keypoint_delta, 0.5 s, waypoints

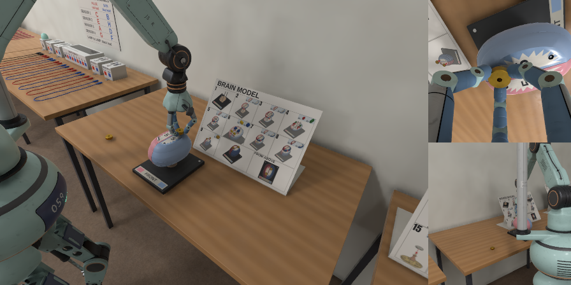R -103 443 690, 1 100 1, -100 1 -2, 24, tips 0 -20 146, 17 9 146, -16 10 146. Base. Camera 598, 2 58 81, 100 -4 0

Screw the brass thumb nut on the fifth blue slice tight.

R500500499470500475530499528t500523487i470484479m529481478 B501500500
